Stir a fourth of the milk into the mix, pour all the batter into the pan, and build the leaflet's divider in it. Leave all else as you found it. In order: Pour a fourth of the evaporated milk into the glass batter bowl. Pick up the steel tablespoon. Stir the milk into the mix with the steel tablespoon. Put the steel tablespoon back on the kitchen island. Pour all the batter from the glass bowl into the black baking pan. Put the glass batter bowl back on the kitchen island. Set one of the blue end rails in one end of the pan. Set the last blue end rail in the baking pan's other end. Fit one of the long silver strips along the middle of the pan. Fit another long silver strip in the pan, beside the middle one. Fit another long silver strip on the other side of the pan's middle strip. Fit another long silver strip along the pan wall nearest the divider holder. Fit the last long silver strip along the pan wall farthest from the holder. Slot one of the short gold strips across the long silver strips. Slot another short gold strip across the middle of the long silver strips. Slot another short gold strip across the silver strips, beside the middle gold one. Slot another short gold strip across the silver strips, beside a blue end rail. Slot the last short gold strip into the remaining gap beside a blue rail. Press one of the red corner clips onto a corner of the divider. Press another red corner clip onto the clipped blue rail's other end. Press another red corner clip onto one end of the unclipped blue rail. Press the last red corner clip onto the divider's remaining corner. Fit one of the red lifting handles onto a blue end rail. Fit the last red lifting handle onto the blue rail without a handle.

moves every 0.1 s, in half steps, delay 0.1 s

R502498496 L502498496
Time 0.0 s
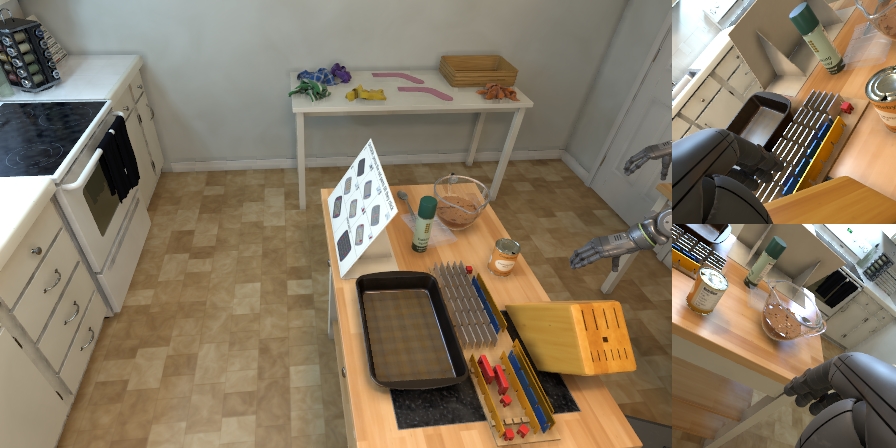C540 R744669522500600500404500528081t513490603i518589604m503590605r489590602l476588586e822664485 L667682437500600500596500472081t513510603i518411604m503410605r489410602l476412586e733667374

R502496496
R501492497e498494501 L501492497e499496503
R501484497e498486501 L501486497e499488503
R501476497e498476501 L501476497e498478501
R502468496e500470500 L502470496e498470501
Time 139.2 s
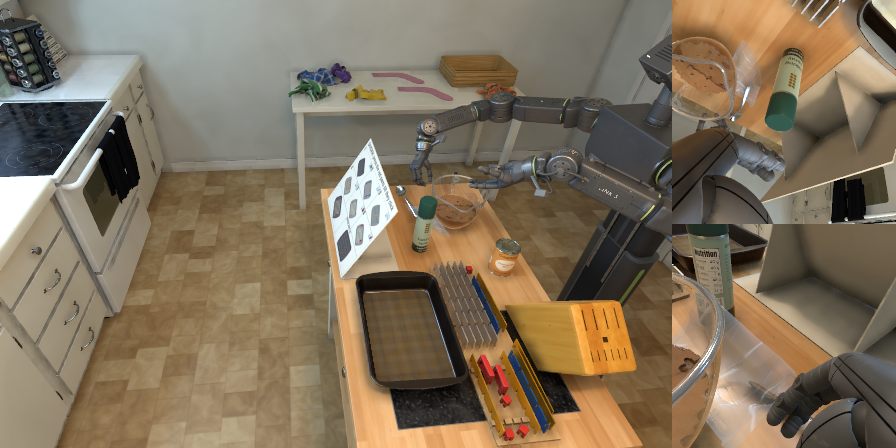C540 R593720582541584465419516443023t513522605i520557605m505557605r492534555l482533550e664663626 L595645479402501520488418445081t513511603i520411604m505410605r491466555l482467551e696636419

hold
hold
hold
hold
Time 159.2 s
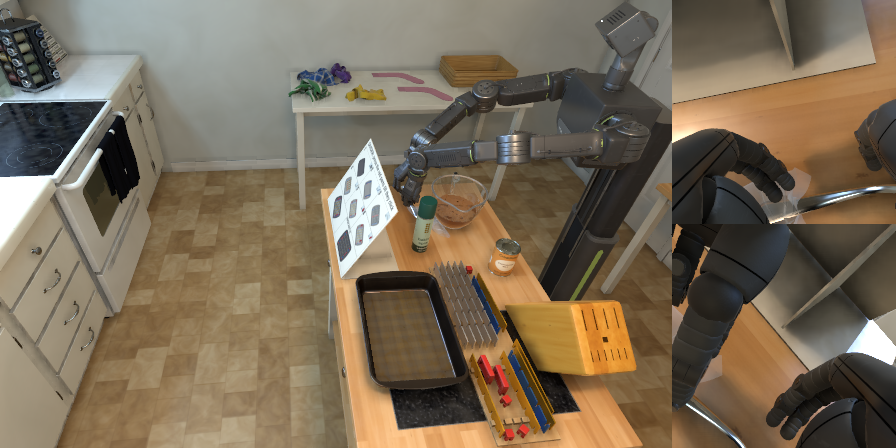C540 R574730585522598504406522473021t513522605i520556605m505556605r492534555l482533550e645653627 L580726567546577544563437545044t513489604i520432605m505432605r492466556l482467550e635648520

hold
hold
hold
hold
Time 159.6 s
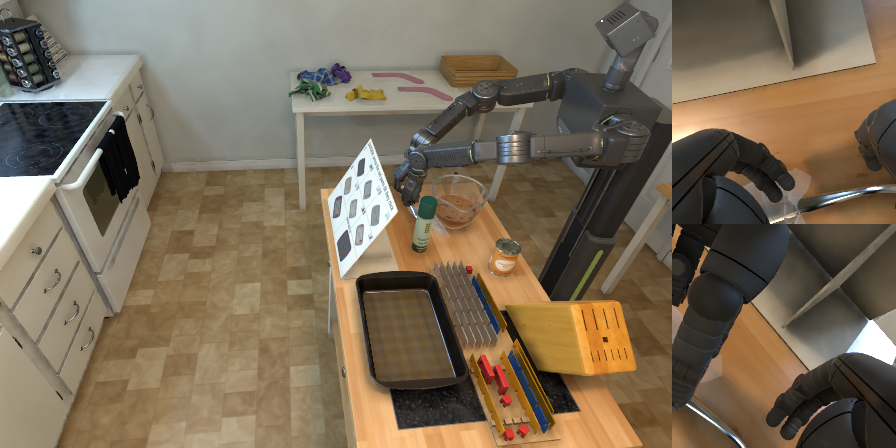C540 R574730585522598504406522473021t513522605i520556605m505556605r492534555l482533550e645653627 L580726567546577544563437545044t513489604i520432605m505432605r492466556l482467550e635648520

hold
hold
hold
hold
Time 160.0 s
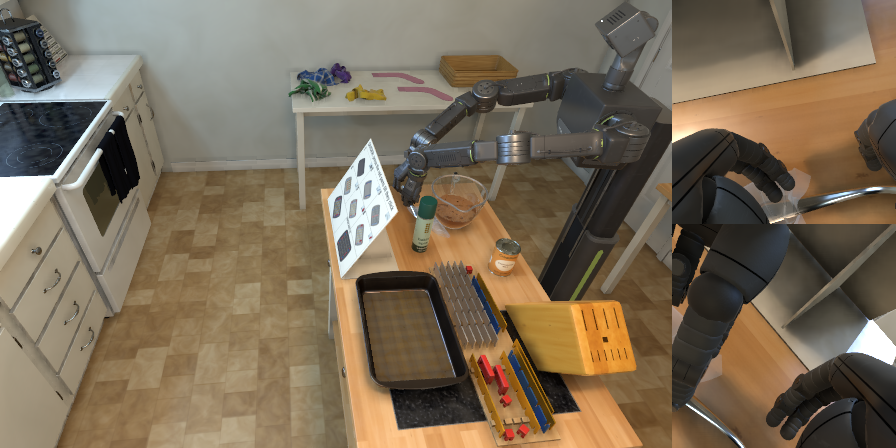C540 R574730585522598504406522473021t513522605i520556605m505556605r492534555l482533550e645653627 L580726567546577544563437545044t513489604i520432605m505432605r492466556l482467550e635648520

hold
hold
hold
hold
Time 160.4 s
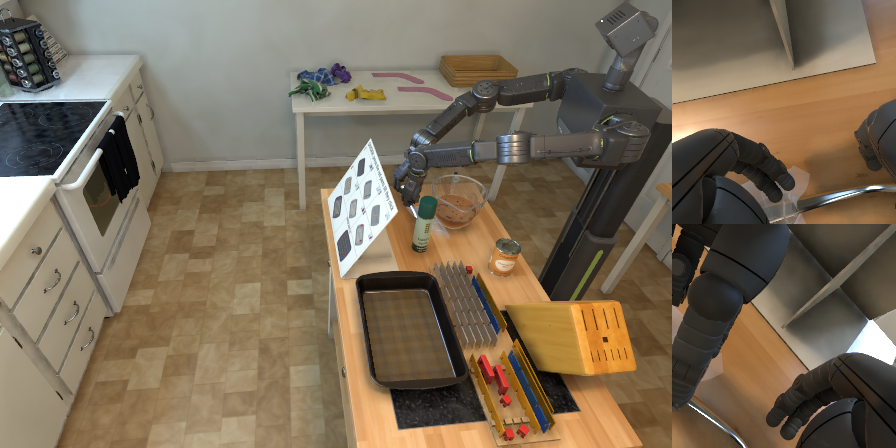C540 R574730585522598504406522473021t513522605i520556605m505556605r492534555l482533550e645653627 L580726567546577544563437545044t513489604i520432605m505432605r492466556l482467550e635648520

hold
hold
hold
hold
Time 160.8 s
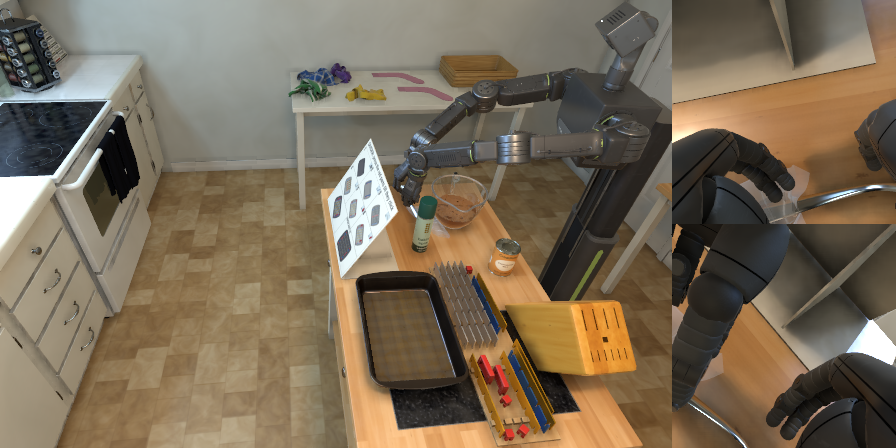C540 R574730585522598504406522473021t513522605i520556605m505556605r492534555l482533550e645653627 L580726567546577544563437545044t513489604i520432605m505432605r492466556l482467550e635648520

hold
hold
hold
hold
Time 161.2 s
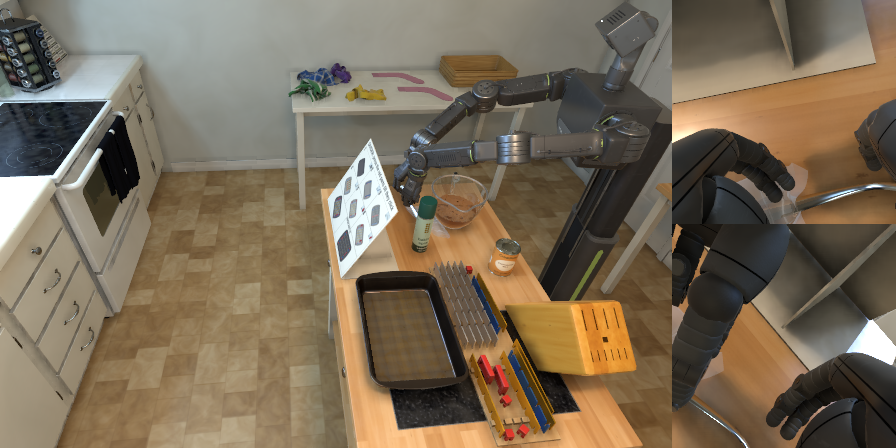C540 R574730585522598504406522473021t513522605i520556605m505556605r492534555l482533550e645653627 L580726567546577544563437545044t513489604i520432605m505432605r492466556l482467550e635648520

hold
hold
L505520497
L505542495
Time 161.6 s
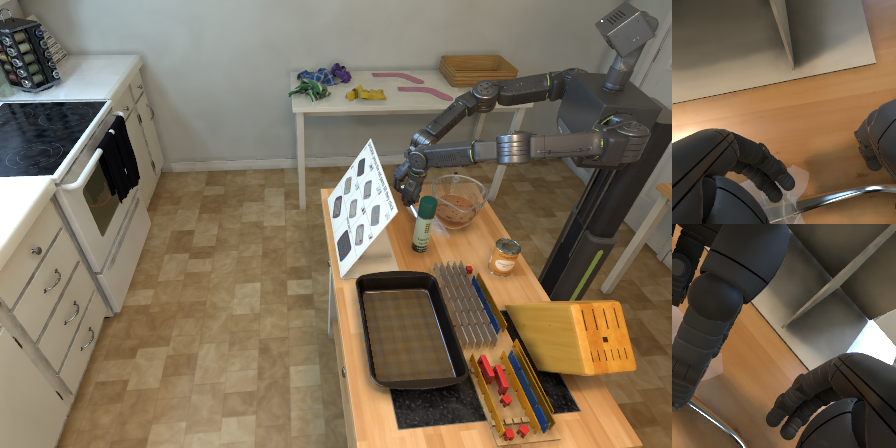C540 R574730585522598504406522473021t513522605i520556605m505556605r492534555l482533550e645653627 L580726567546577544563437545044t513489604i520432605m505432605r492466556l482467550e635648520

L505550495
L505542497
L506532499
L506526499
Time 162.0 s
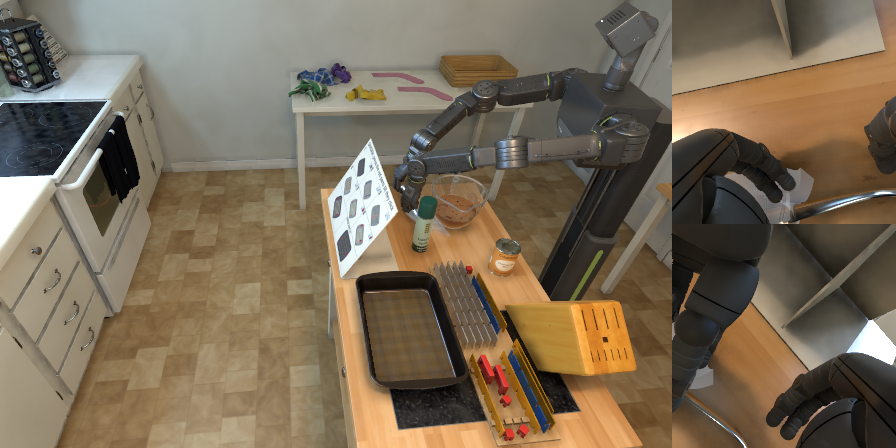C540 R574730585522598504406522473021t513522605i520556605m505556605r492534555l482533550e645653627 L580733566546577544563437545044t513489604i520432605m505433605r492466556l482467550e636654522

Lm500498500
hold
Lm500494502
Lm500493502
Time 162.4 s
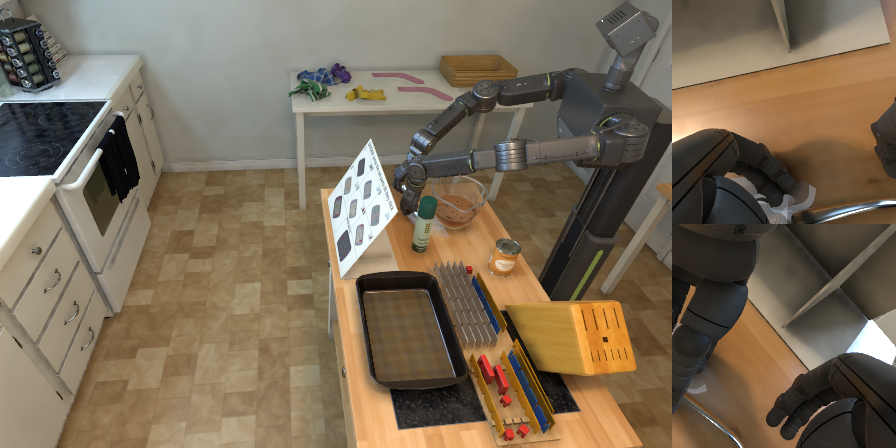C540 R574730585522598504406522473021t513522605i520556605m505556605r492534555l482533550e645653627 L580736566546577544563437545041t513489604i519433605m505437604r492466556l482467550e637656524

Li501498501m500492502
Lm500491502
Lm500490502
Lm500490502
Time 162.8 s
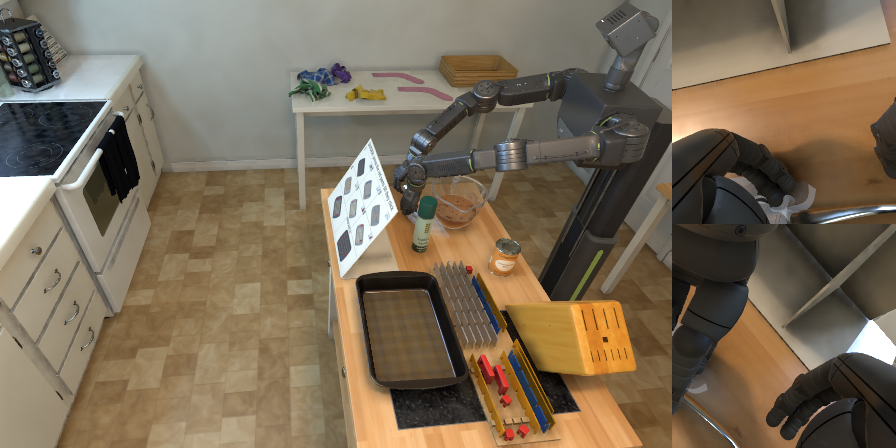C540 R574730585522598504406522473021t513522605i520556605m505556605r492534555l482533550e646653627 L579736566546578544563437546041t513489604i520434605m505437604r492466556l482467550e637656524

Li501497500m500489502
Lm499489502
Li501497500m499488502
Li500496500m499487502
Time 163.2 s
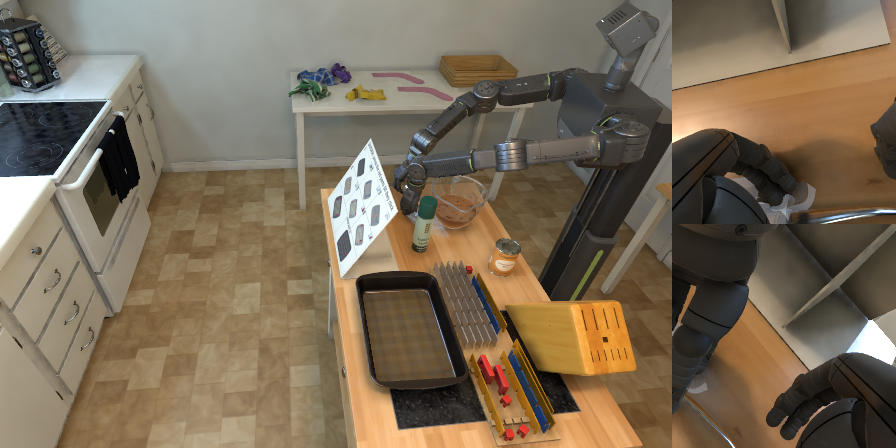C540 R574730585522598504406522473021t513522605i520556605m505556605r492534555l482533550e646653627 L579736566546578544563437546042t513489604i520434605m505436604r492466556l482467550e637656524

Lm500487502
Lm500487502
Lm500486502
hold
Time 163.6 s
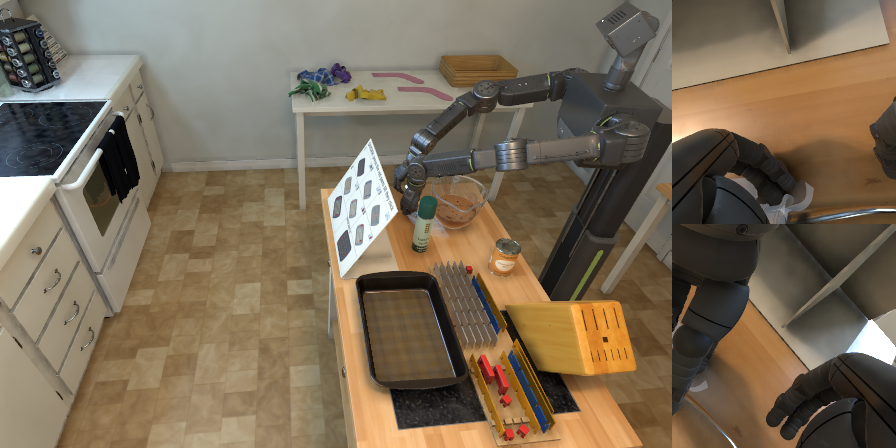C540 R574730585522598504406522473021t513522605i520556605m505556605r492534555l482533550e646653627 L580736566546578544563437546043t513489604i520433605m505435605r492466556l482467550e637656524

L506506499
Lm501485501
hold
Li501497500
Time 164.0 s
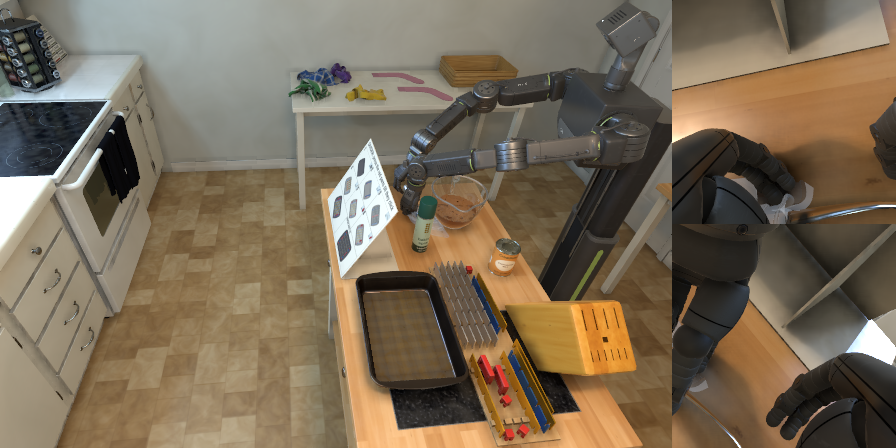C540 R574730585522598504406522473021t513522605i520556605m505556605r492534555l482533550e646653627 L580736566545578544563437546043t513489604i520432605m505434605r492466556l482467550e637656524

Lm500485501
Lm500484501
Li501498501
hold
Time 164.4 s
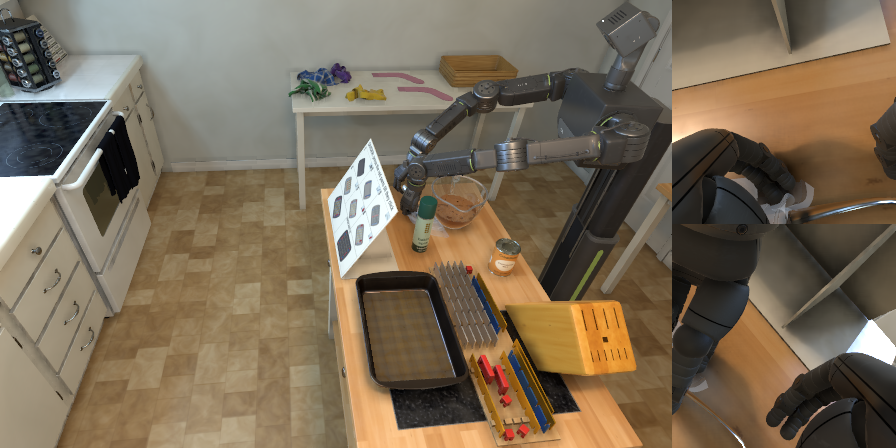C540 R575730585522598504406522473021t513522605i520556605m505556605r492534555l482533550e646653626 L580736566545578544563437546044t513489604i520432605m505434605r492466556l482467550e637656524

Lm500484502
hold
Lm500484502
Li500498500
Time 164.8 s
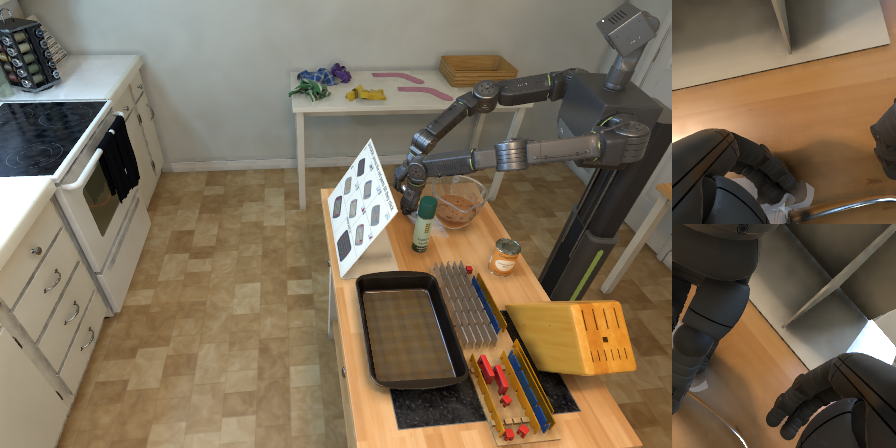C540 R575730585522598504406522473021t513522605i520556605m505556605r492534555l482533550e646653626 L580736566545578543563438546044t513489604i520432606m505433605r492466556l482467550e637656524

Lm501483501
Li500498499
hold
hold
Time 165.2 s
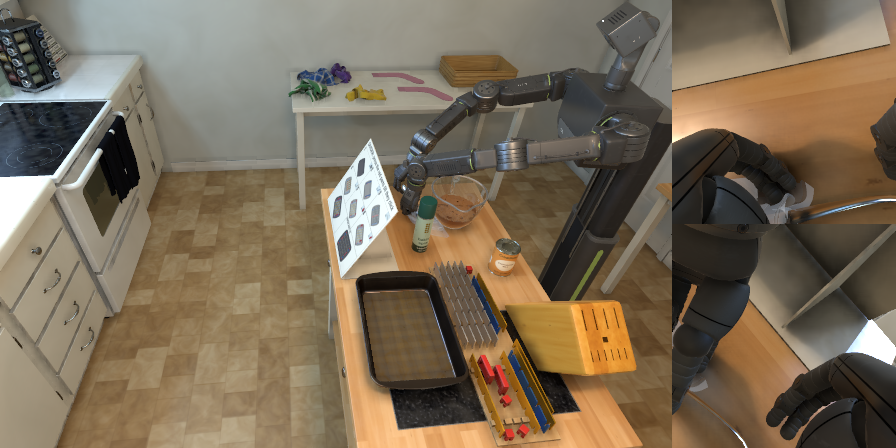C540 R575730585522598504406522473021t513522605i520556605m505556605r492534555l482533550e646653626 L579736566545578543563438546044t513489604i520432606m505433605r492466556l482467550e637656524

Li500499500
Lm500482501
Li500500501
hold
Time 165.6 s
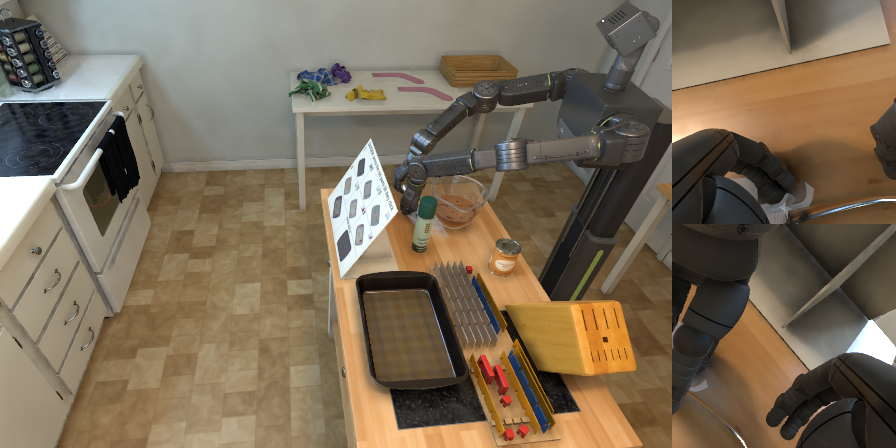C540 R575730585522598504406522473021t513522605i520556605m505556605r492534555l482533550e646653626 L580736566545578543563438546044t513489604i520431605m505433605r492466556l482467550e637656525

hold
hold
Li500500499
Lm501481501
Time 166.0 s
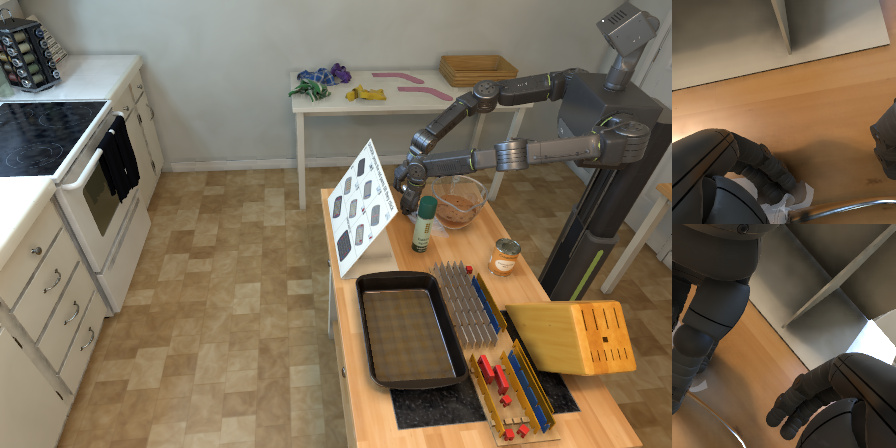C540 R575730585522598504406522473021t513522605i520556605m505556605r492534555l482533550e646653626 L579736566545578543563438546044t513489604i520432606m505433605r492466556l482467550e637656525

hold
hold
hold
hold
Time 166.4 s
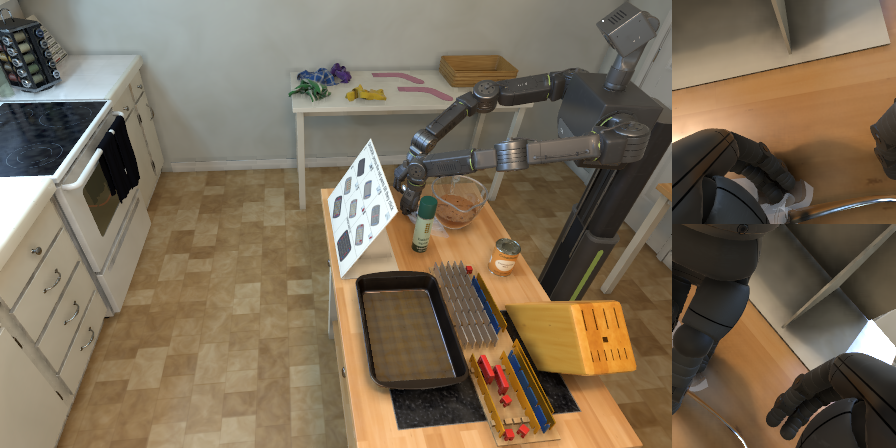C540 R575730585522598504406522473021t513522605i520556605m505556605r492534555l482533550e646653626 L580736566545578543563438546044t513489604i520432605m505433605r492466556l482467550e637656525

hold
R508508498499504496500m500501500
R512516500497506495500t500497500i500504500m500504500 Lm501480501
R514524499495506495500
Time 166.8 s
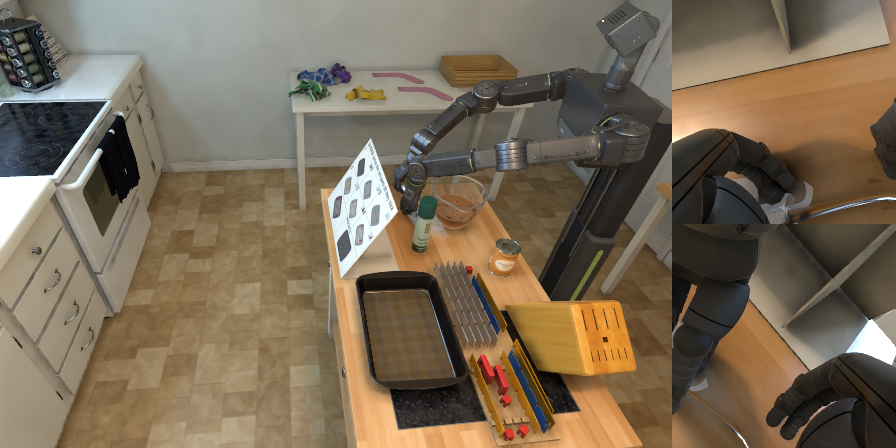C540 R575731585522597504406522473021t513522605i520556605m505556605r492534555l482533550e646654626 L580736566545578543563438546044t513489604i520432605m505433605r492466556l482467550e637656525

R510528500
R506530499 Lm500480501
R504530499500500498500
R502520500
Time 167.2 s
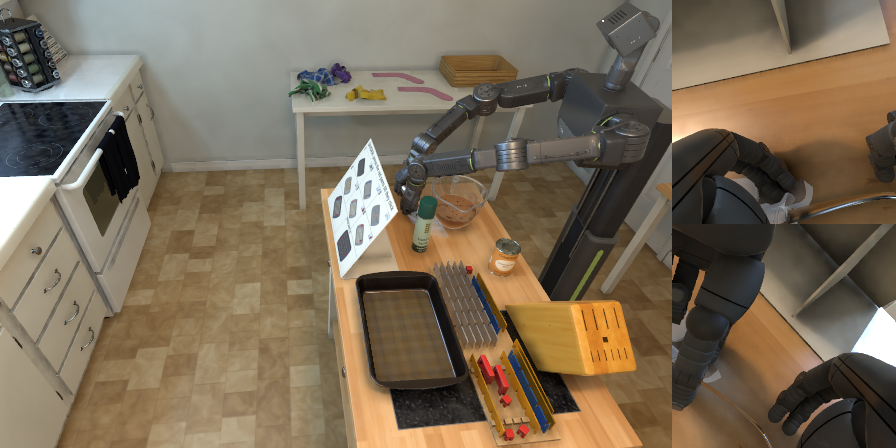C540 R577735585524597501406524475027t513520605i520560605m505559605r492534555l482533550e646657626 L580736566545578543563438546044t513489604i520432605m506433605r492466556l482467550e637656525

hold
hold
Rt500505500i500497500m500498500
Rt500507500i500494500m500495500 Lm500480501
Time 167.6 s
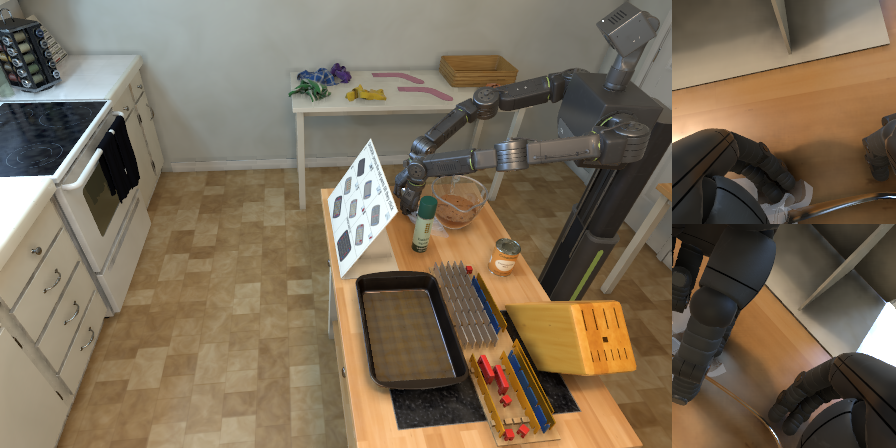C540 R577738585525597501406525475028t513519605i520560605m505559605r492534555l482533550e647659624 L580736566545578543563438546044t513489604i520432605m505433605r492466556l482467550e637656525

Rt500507500
Rt500506500i500494500m500495500
Rt500506500i500494500m500495500 Lm501479501
Rt500506500i500494500m500495500
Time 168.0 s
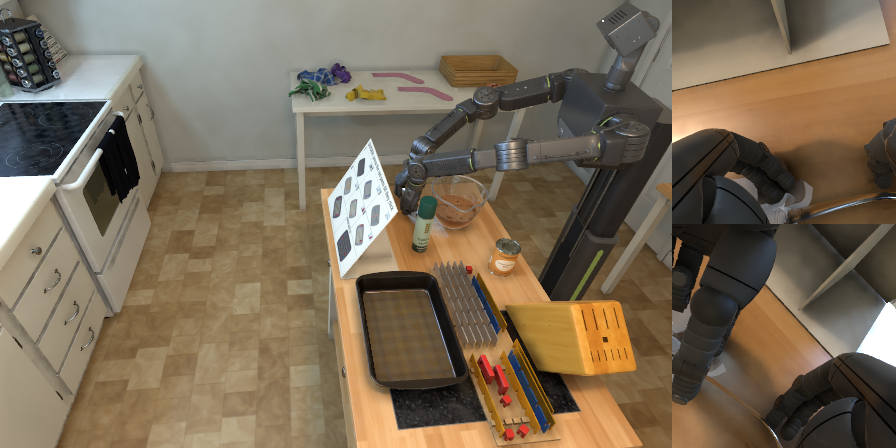C540 R577738585525597501406525475015t513526605i520554606m505555605r492534555l482533550e647659624 L580735566545578543563438546044t513489604i520432605m505433605r492466556l482467550e637656525

Rt500506499i500494499m500495500
Rt500503499i500499499m500495500
Rt500501499m500495500
Rm500495500
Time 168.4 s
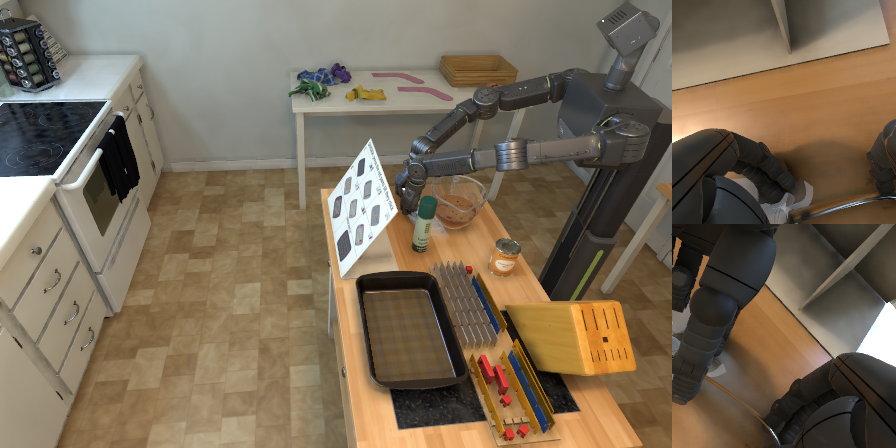C540 R577738585525597501406525475006t513531605i521550606m505549605r492534555l482533550e647659624 L580735566545578543563438546044t513489604i520432605m505433605r492466556l482467550e637656525

Rt499501500i499499500m500499500
Rt500508497i499496499m500498498l501500499
Rt501514495i499494498m499496497r500500498l501500498
Rt501516494i499492498m499494497
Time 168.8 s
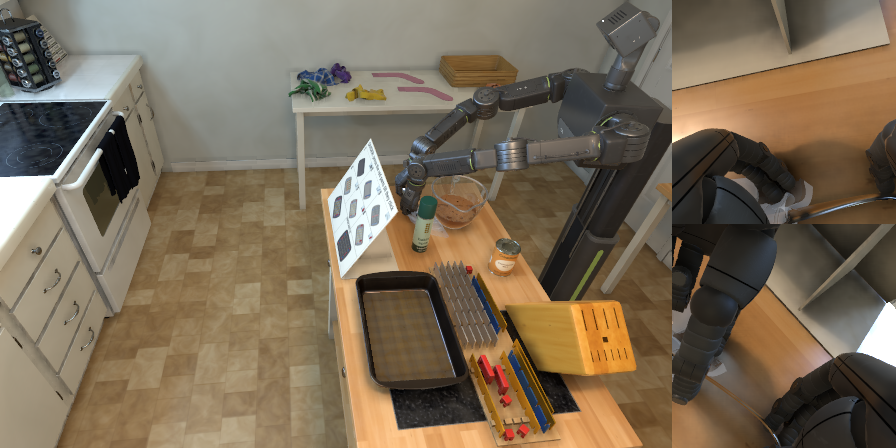C540 R577738585525597501406525475005t513531605i520551605m506547606r492534555l482533550e647659624 L580735566545578543563438546044t513489604i520432605m505433605r492466556l482467550e637656525

Rt501513495i498492497m499494497r500500498l501500498
Rt500506498r500500498l501500498
Ri499493497r500500498
Rt500507497i499495498r500500498l500500498 Lm501478500
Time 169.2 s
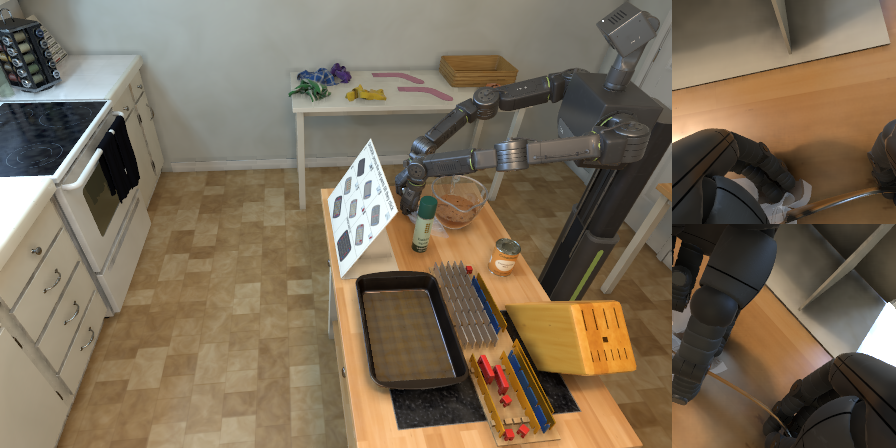C540 R577738585525597501406525475000t514539602i519547604m505543603r492534553l483533548e647659624 L580735566545578543563438546044t513489604i520432605m505433605r492466556l482467550e637656525

Rr500500498l500500498
Rr500500498
Rr500500498l500500498
Rr500500498
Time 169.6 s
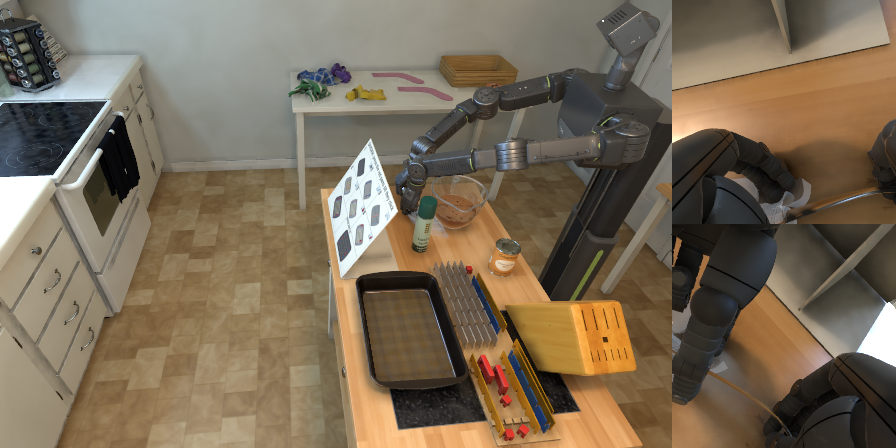C540 R577738585525597501406525475000t514540602i519547604m505543603r492534550l483533545e647659624 L580735566545578543563438546045t513489604i520432605m505432605r492466556l482467550e637656525

R500500500r500501498l500501499
R498500498l500501499
Lm501479501
Rr499501499l500501499
